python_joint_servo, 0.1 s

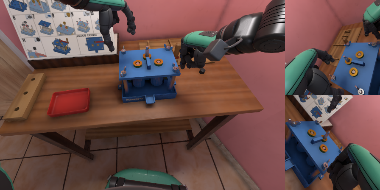R joints 121 62 -109 131 69 -45 44, 461 -81 995, 14 11 -98, 79 59 17, 0, tips 21 44 80, 18 45 124, 6 43 75, -10 40 66, -22 39 59. L joints 119 63 -94 125 81 -59 38, 478 113 1066, 11 -8 -99, -86 50 -14, 74, tips 15 -4 125, 23 -92 126, 6 -95 125, -10 -40 66, -22 -39 60. Torso joints 226. Base. Head 6 46. Camera 140 10 1266, 58 8 -81, 11 -99 -2
right.servo_j([2.120, 1.076, -1.906, 2.280, 1.196, -0.791, 0.769])
right.gripper.move(0.000)
right.move_thumb(0.021, 0.044, 0.080)
right.move_index(0.018, 0.045, 0.124)
right.move_middle(0.006, 0.043, 0.075)
right.move_ring(-0.010, 0.040, 0.066)
right.move_little(-0.022, 0.039, 0.059)
left.servo_j([2.082, 1.100, -1.635, 2.180, 1.413, -1.032, 0.668])
left.gripper.move(0.074)
left.move_thumb(0.015, -0.004, 0.125)
left.move_index(0.023, -0.092, 0.126)
left.move_middle(0.006, -0.095, 0.125)
left.move_ring(-0.010, -0.040, 0.066)
left.move_little(-0.022, -0.039, 0.060)
torso.move(0.226)
base.move(0.000, 0.000, 0.000)
head.move(0.111, 0.804)

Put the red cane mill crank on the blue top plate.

right.servo_j([2.173, 1.108, -1.876, 2.282, 1.275, -0.872, 0.765])
right.move_middle(0.006, 0.044, 0.075)
right.move_ring(-0.010, 0.041, 0.066)
left.servo_j([2.109, 0.853, -1.685, 1.999, 1.330, -1.112, 0.892])
left.gripper.move(0.056)
left.move_thumb(0.015, -0.016, 0.125)
left.move_index(0.024, -0.084, 0.126)
left.move_middle(0.006, -0.083, 0.125)
left.move_little(-0.021, -0.039, 0.060)
